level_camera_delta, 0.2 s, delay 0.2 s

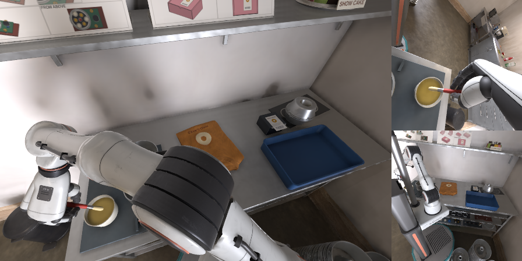R -427 599 161, -25 95 19, -16 15 -97, 7, tips 21 53 176, 34 81 178, 9 80 179, -14 60 79, -31 60 72. Base. Head 26 50. Camera 1645, 0 77 64, 100 0 0

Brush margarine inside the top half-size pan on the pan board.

R501505500501499500493t501519493i497492497m499489495r500502499l501499501 B500500500
